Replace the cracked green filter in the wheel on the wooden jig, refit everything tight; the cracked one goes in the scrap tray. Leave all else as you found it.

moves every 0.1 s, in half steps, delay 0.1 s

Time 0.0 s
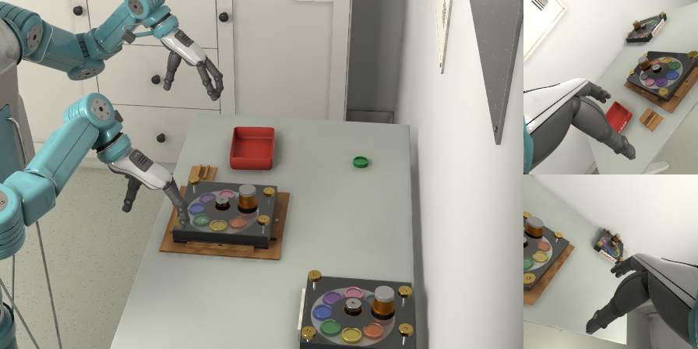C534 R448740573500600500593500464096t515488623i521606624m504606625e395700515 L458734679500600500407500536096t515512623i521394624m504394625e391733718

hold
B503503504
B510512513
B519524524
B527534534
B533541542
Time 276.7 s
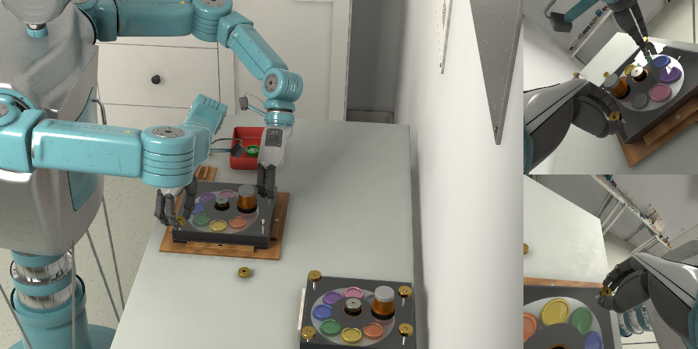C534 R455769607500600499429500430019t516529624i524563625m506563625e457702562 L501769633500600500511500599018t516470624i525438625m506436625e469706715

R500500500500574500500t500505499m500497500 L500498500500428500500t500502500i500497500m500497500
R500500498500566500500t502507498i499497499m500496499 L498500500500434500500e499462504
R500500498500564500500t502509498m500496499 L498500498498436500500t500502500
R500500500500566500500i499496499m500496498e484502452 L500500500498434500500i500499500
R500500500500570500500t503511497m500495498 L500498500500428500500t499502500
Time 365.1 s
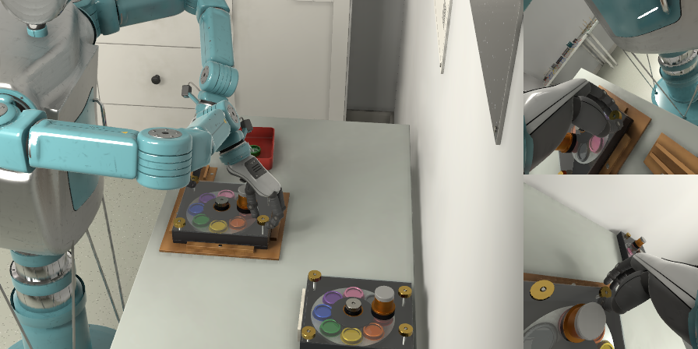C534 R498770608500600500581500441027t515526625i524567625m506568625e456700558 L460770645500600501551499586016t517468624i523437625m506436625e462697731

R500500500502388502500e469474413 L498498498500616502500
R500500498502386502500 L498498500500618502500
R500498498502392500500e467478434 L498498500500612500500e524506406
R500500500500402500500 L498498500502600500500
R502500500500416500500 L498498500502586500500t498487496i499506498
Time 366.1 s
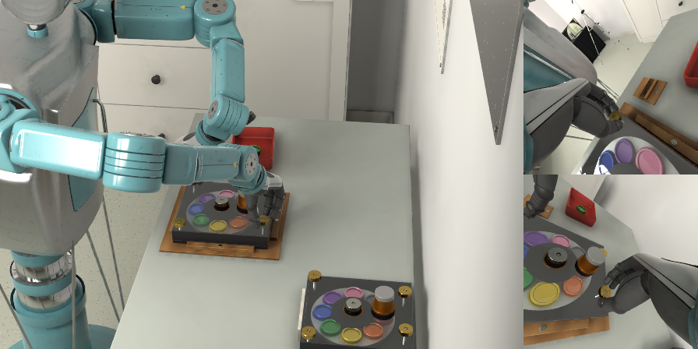C534 R498770608500600499559501581028t515525625i524568625m507568625e448688537 L460770645501600500585499447016t515469624i523438625m506437625e472700695

R498502500500434500500t500505499i500499500m500499500e497594492 L498498500500566500500t499486496
R498502498500424500500t500502500 L498498500500576498500t499488497i500505499m500505498
R498502498502444500500t500504500i500496500m500496500 L498498500502556498500t500495498i500502499m500502499
L498498502502522500500t500501500i500499500m500499500
R500500500498524498500t500503500i500496500m500495500 L498498502500476500500t500501500m500499500e501498510
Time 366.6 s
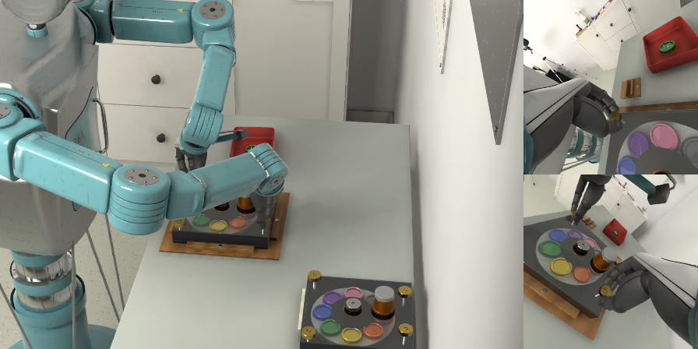C534 R498770608499600500511500599021t515529624i524565625m507565625e448705537 L460770645501600500548500412017t515469624i524438625m506436625e472699686

R502500500498562498500t500503499i500500499m500500499 L500496500500440500500t500501500i499498500m500498500
R500500500500574500500t501507498i499498499m500499499e494434485 L500496500500426500500t500501500i500497500m500497500
R498500500502568500500t502511496i499496498m499497498 L500500500500430500500t500502500i500497500m500497500
R496500502500564502500t503512497i499494499e498474496 L500502502500434500500i500498500e499504542
R499500504500568502500t503512497m500496499 L500500502500432500500
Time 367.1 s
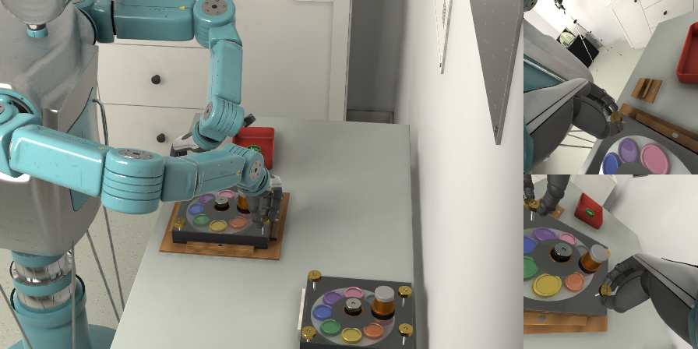C534 R498770608500600499558501581016t514532623i524564625m506562624e447694534 L459769645501600500585500448024t515472624i523434625m506433625e472700693

R501500504502576500500t504513497i499493499m500496499e500528498 L500498500500426500500
R501498504502582498500i499492498m500495499 L498500500500420500500t500501500i500499500
R501498504500590498500t504514496i499493498 L500500502500414500500e489500572
R502500504500602500500 L500500502498402500500t500502500i500499500
R502500504500612500500t505513496i499494498m500497499e535522572 L502500502498390500500e474490594
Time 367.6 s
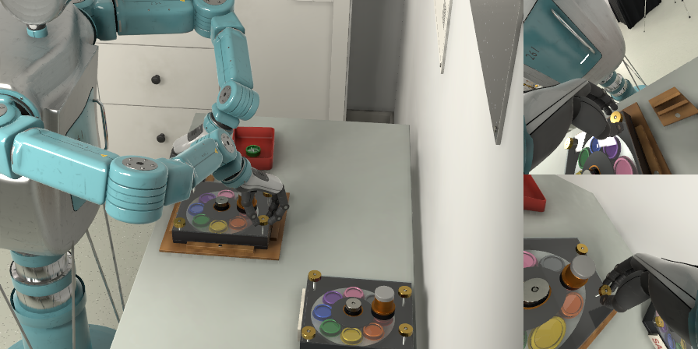C534 R498770608499600500597501523015t513532624i524563625m506561624e448699535 L460769645501600501599499517026t515473624i523433625m506432625e471701708

R502498502500618500500 L500502502500386500500m501499500
R502498502498616500500t505512497i499495499m500498499e534516596 L502500502500388500500
R502500500498606500500e528512591 L500500500498398500500
R502498500498594500500t504511497 L500500500498408500500
R502498500498582500500i499496498m500499499 L500500500500420500500
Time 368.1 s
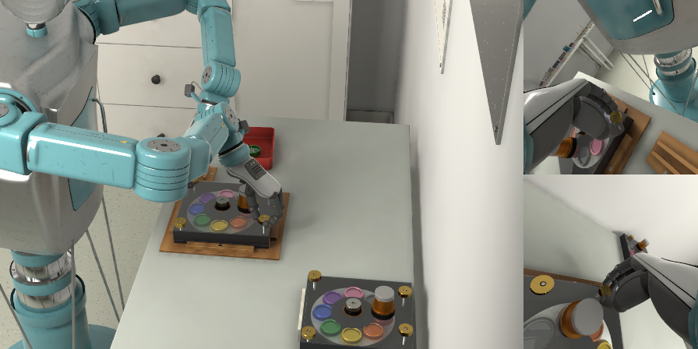C534 R498770608499600501579501439016t514531624i524563625m506561624e456704556 L460769645500600501549499587028t515475624i523432625m507432625e463696730

R502500498498572500500t505510497e507518558 L500498498500430500500e487484522
R502500498498568500500i499497499e505504554 L498498498498434502500e482532531
R502498498500572502500t505513496i499496499m500498499e505492556 L500500500498430500500
R502498498500574502500t505515495i499495498m500497499 L502502500500426500500t500499500
R502500498500574500500i500494498 L504502498500426498500t501494499i500502499m499502499
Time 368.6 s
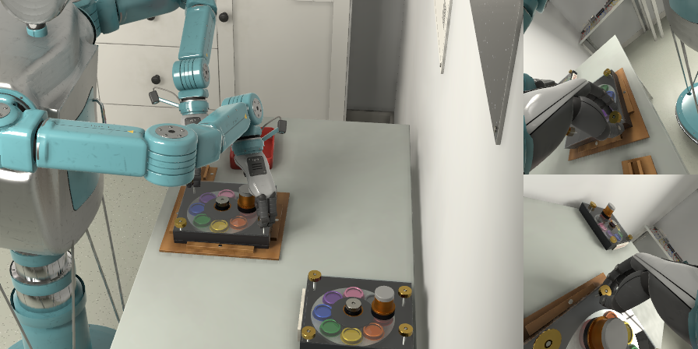C534 R498770609500600501518501402016t514531624i523563625m506561624e457707571 L459769645499600501479499598028t515475624i523432625m507432625e458697737

R501500496498560500500t503508498i500497499m500498499 L504502498498440498500t500496500i500504500m500504500
R501500496498532502500t500501500i500500501m500499500 Lt500497500
R501500496500510502500t500499500i500501500m500501500 Lt500498501i500503501m500504501
Rt501499500i500502500m500502500 L502500498t500499500i500499500m499500500
Rt502499500i500503500m500503500 Lt500494498i500502499m500502499
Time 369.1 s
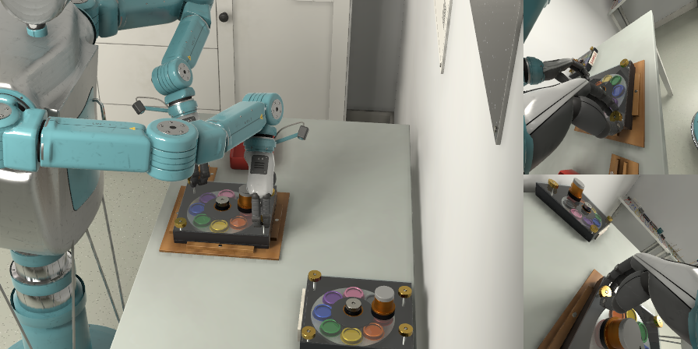C534 R498770608501600501485501401019t512529624i523563625m506562624e457709579 L459770645499600500448500585020t515470624i523436626m507436626e458706737

Rt502498500i500504500m500503500 Lt501488496i499505498m500505497
R498500498i500502500 Lt501491497i500503499m500503498
Rt502499500 Lt500491497i500503499m500503498
R500500500500498502500 L502500500500502500500t501489497i500504499m500504499
R500498500500476500500e504486487 L500500500500524500500t501488497i499504499
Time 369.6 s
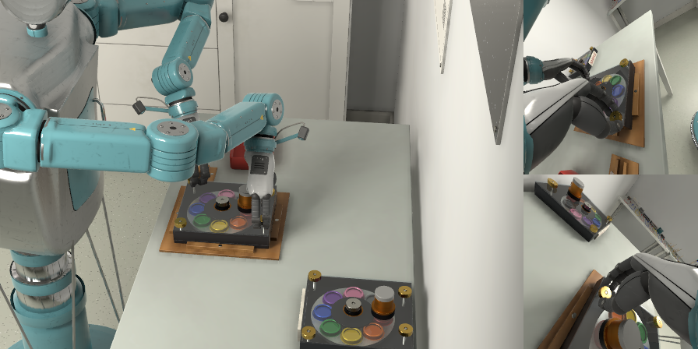C534 R498770608501600501485501401025t514526624i523567625m506565624e457709579 L459770645499600500448500586017t516469623i524437624m506437624e458706737

R500498500500450500500 L500500500502552500500t501487497i499505499m499505499
R500498498500432500500m500501500 L500500500502568502500t500487496m499506498
R500500500500428500500i500501500m500502501 L500500500500572502500i499507498m500507498
R500500500500430500500m500502501 L502500500498570500500
R498500500500432502500m500502501e498476452 L502500500500568500500e515482476
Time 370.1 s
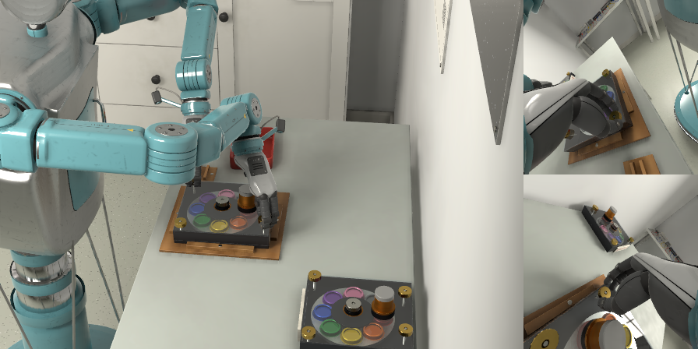C534 R498770608500600500534500406026t514526624i523567625m506566624e458705570 L459770645499600501496499600016t516468624i523437625m506437625e459696736

R500500500500430502500 L502500500500570500500e513522478
R500500500500422500500t500499500 L500500500500578500500
R500500500500412500500 L500500498500590500500
R500500498500400500500e478472418 L500500498500604500500
R502500498502390502500 L498500500500614502500
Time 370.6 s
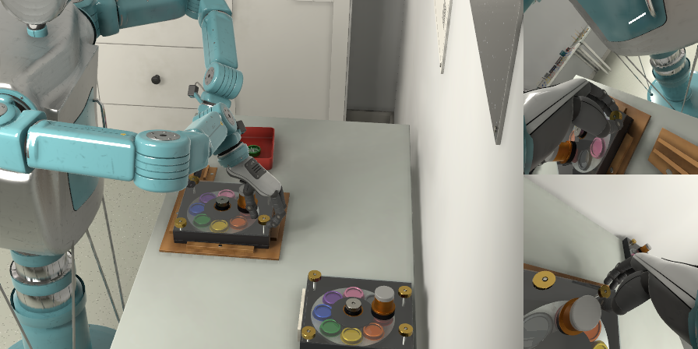C534 R498770608500600500583500444027t514525624i523568625m506568625e456700556 L460770645500600501554499584016t517468624i523437625m507437625e463699729

R500500500502386502500t501500500e465476414 L498500500500618500500e536512403
R500500500500390500500 L498500500502614500500
R500498500500398500500e474476451 L498498500502604500500
R502500498502412500500m500501500 L498498500502590500500t498487496i499506498
R502500500502428502500 L498498500502576500500e508496436
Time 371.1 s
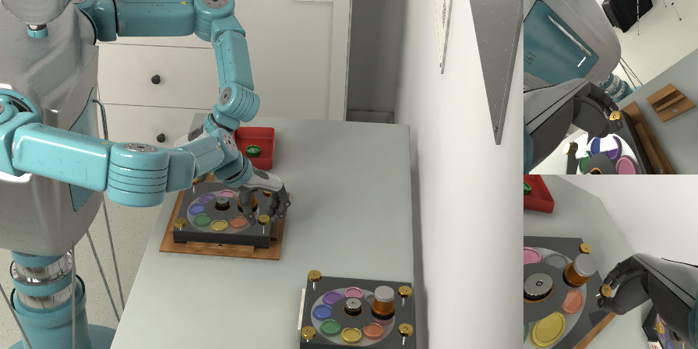C534 R498770608499600499589501545028t515525624i523568625m506568625e448693537 L460770645500600500600500494016t517468624i523438625m507437625e471703707

R502500500502436502500e499460510 L498498500502566500500e505486445
R502496502500442500500 L498498500502560500500
R504496499500446498500e497526492 L498498502502556498500e502486455
R500500500500446500500t500501500m500499500e493574477 L498498502502556498500
R500504498500438500500i500501500e494596485 L498498500502564500500
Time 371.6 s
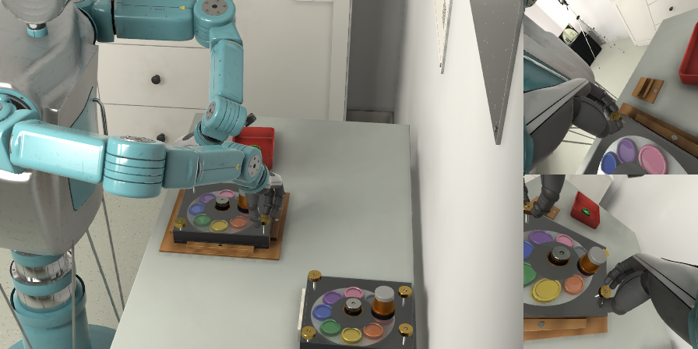C534 R498769608499600499553501585028t515525624i523568625m506569625e448689536 L460770645501600500582499442016t516469624i523438625m507437625e472700694

R500502500500426500500t500506499i500498500m500497499 L498500500500576500500
R498502500502436500500t500504500i500497500m500496500 L498500502500564500500
R498500502502466500500t500503500m500496500 L498498502502534500500
Rt500502501i500497501m500496501
Ri500496500m500501500
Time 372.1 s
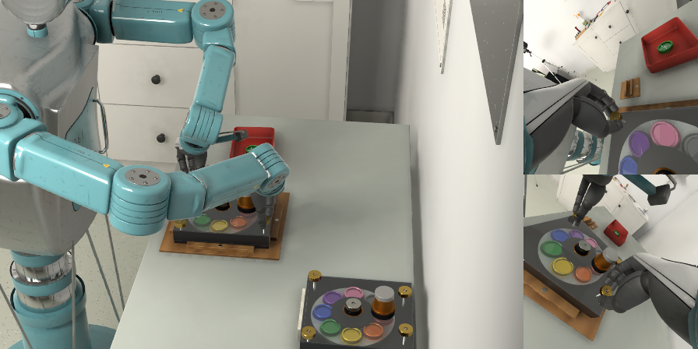C534 R498770608499600500511500599020t515530624i523565625m506564625e448706537 L460770645500600500547500412016t516469624i523438624m507437625e472699686

Rt500502499i500500499m500499499
Rt500506498i500499499m500497498
Rt501509497i500497499m500495498 Li500505499
Rt501510497i499495499m500495498 Lt499490497i500503499m500504498
R500500500500502500500t501514495i499493498m500493497 L498500502500498498500t500497499i500501499m500501499
R500500500500508500500t501514495 L498500502500492498500t500501500i499499500m500499500
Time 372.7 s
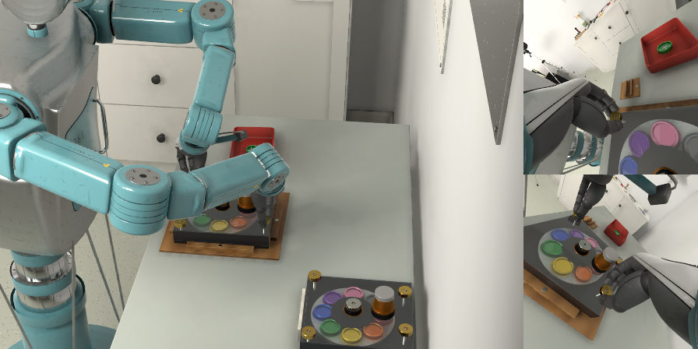C534 R498770608499600499511501599017t515532624i524564625m506564624e448706537 L460770645500600500547500412016t516469624i524438625m507437625e472699686

R500500500500528498500t501515495i499492498m499492497 L500498502500470500500t500501500i499499500m500499500
R500500500500552498500 L500498500500448500500t500501500i500498500m500498500e501504526
R500500500500564500500 L500500500500436500500t500501500i500497500m500497500
R500500498500566500500t502518494i499491497m500491497 L500502500500434500500t500502500i500497500
R500500500500566502500t503520493i498490497m500490497e497472494 L500502502500434500500e501506540
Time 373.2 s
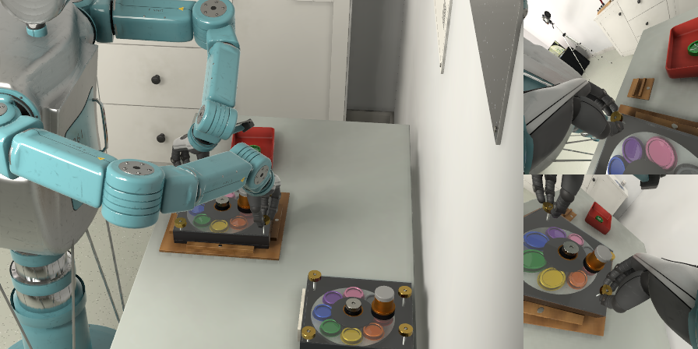C534 R498770608500600499546501589016t515532623i524564625m506563624e446700534 L459770645501600500576500435022t516472624i523435624m507434625e472700690

R500500500500566502500t503522492i498489496m500489496 L502500502500436500500i500501500
R500500500500566500500 L502500500500436500500i500501500
R500500500500568500500 L500500500500434500500i500499500m500499500e496502551
R500500500502570500500 L498500500500432500500t500501500
R502500500500570498500 L500500500500432500500i500498500
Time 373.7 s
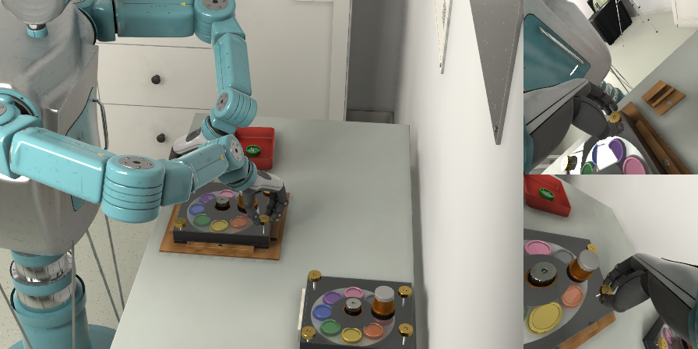C534 R498770608499600499585501553015t515533623i524564625m506562625e447698534 L460770645501600501599500483024t516473624i523435625m507433625e472701702

R502498500500568500500 L500500500498432500500i500498501e487498560
R502498500500568500500 L500500500498432500500
R502500498500568500500 L500500500500434500500t500501500
R502500498500568500500 L500500500500434500500
R502500498500568500500 L502500500500432500500m500499500e480488553
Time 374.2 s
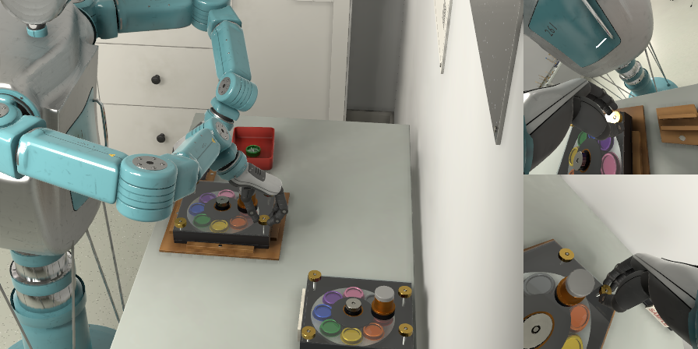C534 R498770608499600501599501488015t516532624i524563625m506561624e451703542 L459770645500600501587499549027t515474624i523432625m507432625e468701717

R502498498500570500500e521508556 L502500500500432500500
R502498498498570500500e520498560 L500500500500432500500
R502498498498568500500 L500500500498432500500
R501498496498568500500 L500500500500432500500
R501500496500568500500e509514553 L500500500500432500500
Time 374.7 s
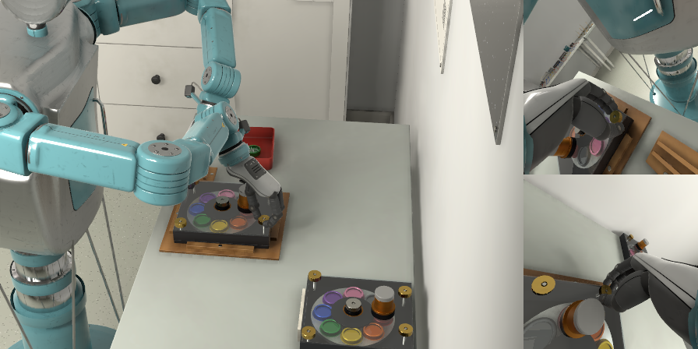C534 R498770609500600501574501433015t516532624i523563625m506561624e455706556 L460770645500600501543499590028t515474624i523432626m507431625e463696730

R501500496500568500500e509506553 L500500500500434500500e485480522
R502500498500568500500e507496556 L498498500498434500500e482522533
R502500498500568500500e507490556 L498500500500432500500
R500498498498570500500e505490556 L502500500500430500500
R500498498500570500500t506523491i499492498 L502500498500430500500
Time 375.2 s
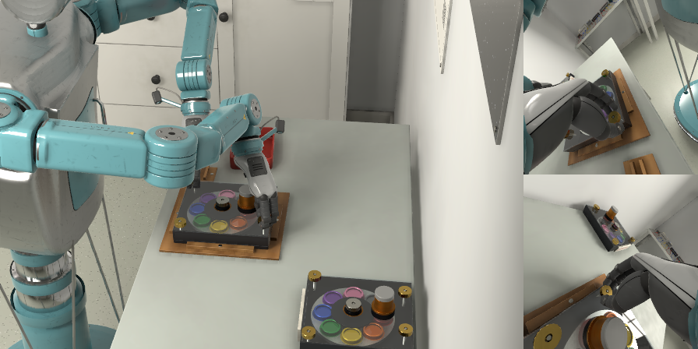C534 R498770609500600501523501403015t512532624i524561624m507563625e457707570 L459770645499600501484499599028t515474624i523432626m507431625e458697737

R498500498500566502500 L502498498498432500500
R498500498500546502500t507523491i499494498m499487494 L502498498498452498500
hold
R498500498
L500500500500500500500
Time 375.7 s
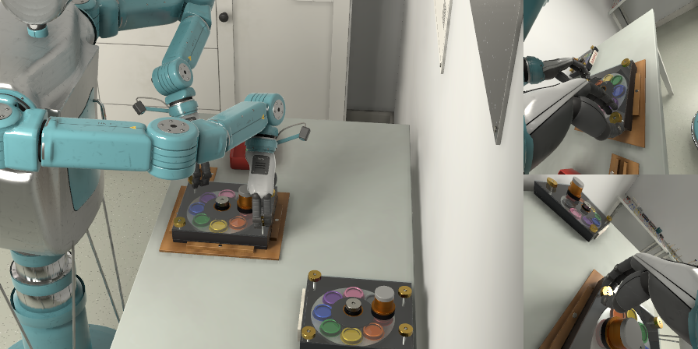C534 R498770608500600500484500401014t511532623i524560624m507564625e457709580 L460770645499600500447500585028t515474624i523432626m507431625e458707737

Rt509523491i498495498
R500500500500500500500
hold
Rt510523491m499486494
hold
R500500500500500500500
Rt510523491
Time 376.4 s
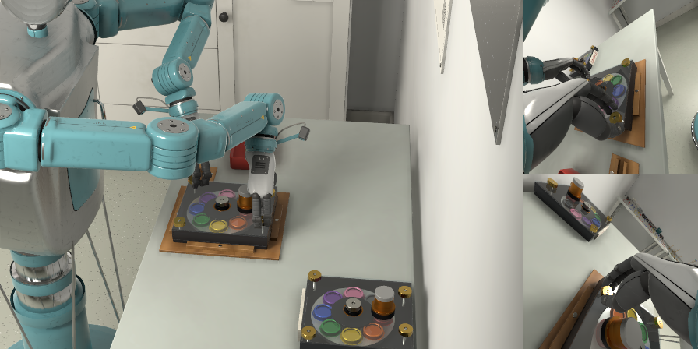C534 R498770609500600500484500401015t512533623i524560624m507564625e457709580 L460770645499600500447500585028t515474624i523432626m507431625e458707737

hold
hold
R498500498t508518493i499495498m499488495 Lt500499500i500503500m500502500
R498498498502500500500t503507498i499498499m499495498 L500500498500502500500t500496500i500505500m500504500
R498498498502502500500t499500500i500501500m500501500 Li500505500
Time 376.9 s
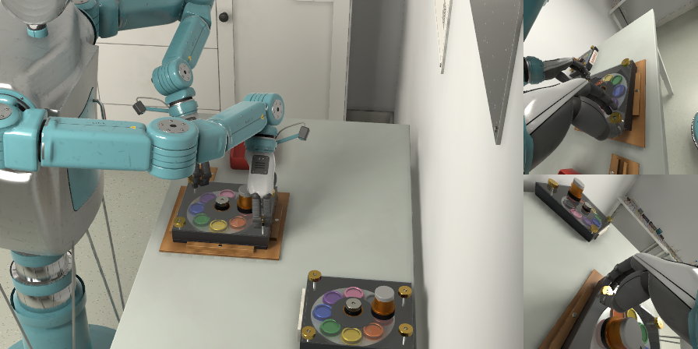C534 R498770608500600500485500401015t514532623i524560624m507564625e457709580 L460770645499600500447500585026t515474624i523433626m507432625e458707737

Rt499499500 Li500504500m500504501
R498496498t500499500i500502500m500502500 Lt500499500i500501500m499500500
R500490500t501499500i500502500m500503500 Lt501492498i500504499m499503499
R500484500t501495500i500506500m500505500 L500498500t501483495i499508497m499507497
R500478500500498500500t501496500i500504501m500502500 Lt502477492i499510496m500509496
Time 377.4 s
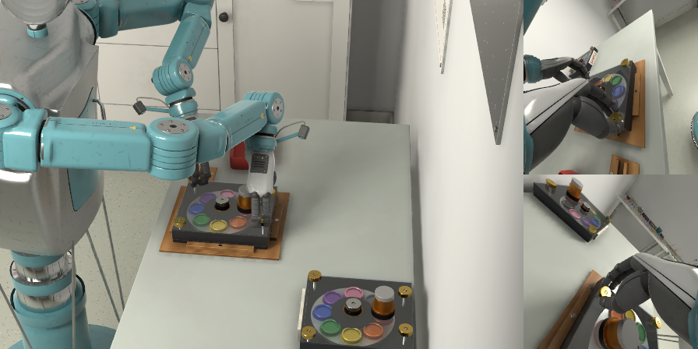C534 R498769608500600501484501401021t513529624i524563624m507567625e457709579 L460770645499600500448500585019t515471624i523438625m506436625e458706737

R498470496500486500500t501492500i500509501m500506500e504474481 Lt502478492m500509496
R493462491500468500500t501488500i500513501m500511500e505456463 Lt502477492i498510497m500511496
R483448478500448500500t501485500i500516500m500514500e502426437 Lt502478492
R473438465500432500500i500511500e494398418 Lt502479493i498509497m500510496
R464436452500424502500e480392404 Lt501482494i499508497m499508496
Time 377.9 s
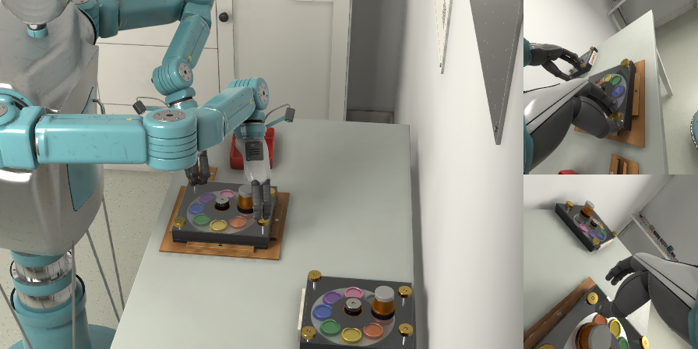C534 R496758605501600501512500401053t515513624i524581625m507581625e458699571 L460770645499600500448500585015t516469624i523441625m506438625e458706737

R455444443500424502500e466416389 Lt501484495i499506498m499507497
R450450438500424502500e452438379 Lt501487496i500505499m500506498
R445458434498424502500 Lt501488497i500504499m500505498
R443466433498424502500 Lt501489497
R441472431500424502500 L500500500t500490497i499503498m500504498
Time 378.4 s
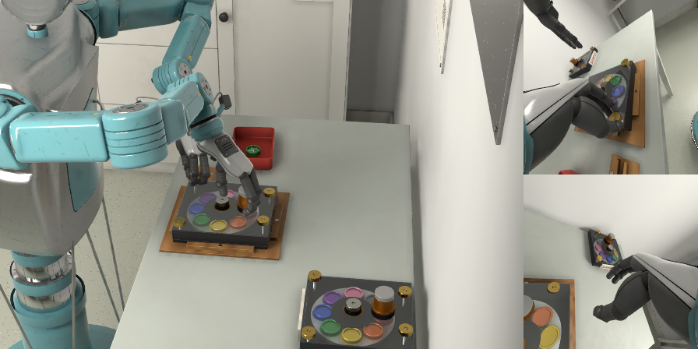C534 R485746591500600501568500426060t515510624i524584625m507584625e448678542 L460770645499600500448500585015t516469624i524441625m506438625e458707737

R440480427500422502500 Lt500491498i499502499
R440488427500422500500 Lm500503499
R443498431500424500500 Lt500488497i499504499m500505498
R448506436498426502500 Lt501487496i499505499
R459514449498438502500 Li499506499m500507498
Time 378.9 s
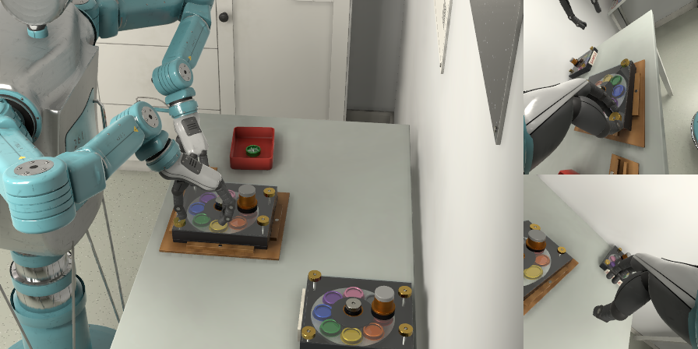C534 R470741573500600501599500487060t515510624i524584625m507584625e417682508 L460770645499600500448500585016t516469624i523440625m506437625e457707737

R473518463500456500500
R488512481500476500500 Lt500489497m499506498
Lt500490497i500504498m499505498
Lt500492498i500503499
Lt500493498i500502499m500504498
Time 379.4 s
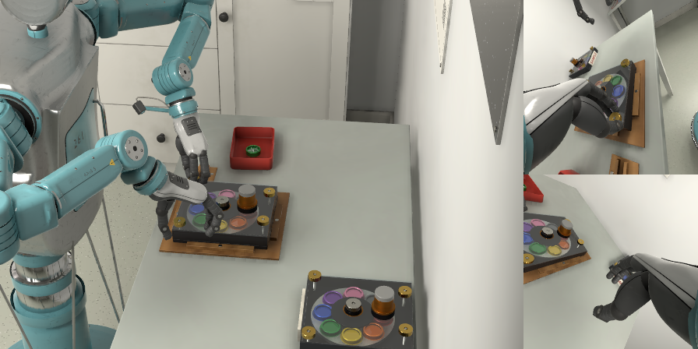C534 R464744565500600500598500522060t515510624i524584625m507584625e397691500 L460770645499600500448500585016t516469624i524440625m506437625e458707737

R500500498
Lt501487496i499505498m500506497
L500500500500502500500t502479493i498509497m500510496
L500500500500518500500t502476491i498510496m500511495
L500500500500544500500t502476491i498511496m499512495
L500500500500562500500m499512495
L500500500500566500500
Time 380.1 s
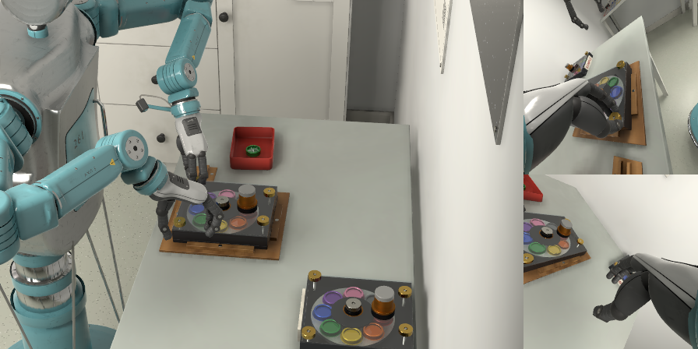C534 R464744565499600500598501521060t515510624i524584625m507584625e397691500 L459770645499600500461500592014t516468624i524441625m506438625e457704738

L500500500500568500500i498510497
L502500500500568500500t501478492i498509497m500510496
L502500500500568500500
L502500498500568500500t499480493i498509497m500509496
L500500498498568500500t499481494m500508497
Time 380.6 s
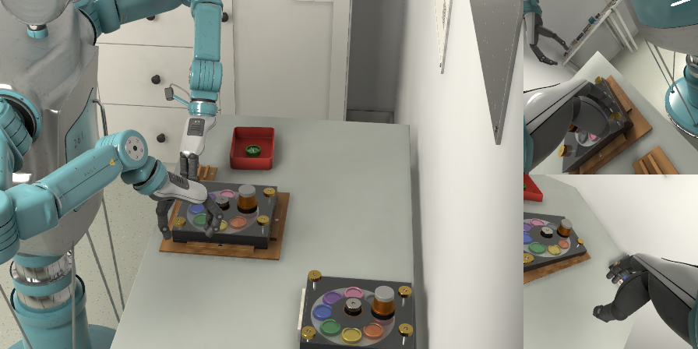C534 R464744565499600500598501521060t515510624i524584625m507584625e397691500 L460770645499600501520500598014t518469624i524441625m506439625e460694734

L500500498498570500500t498482494i499508497
L500500498500570500500t498483494m500507497e521522459
L500500498500570500500i499507497
L499500496500570500500t498484495i498507498
L499500496500570500500t498482494e523510443
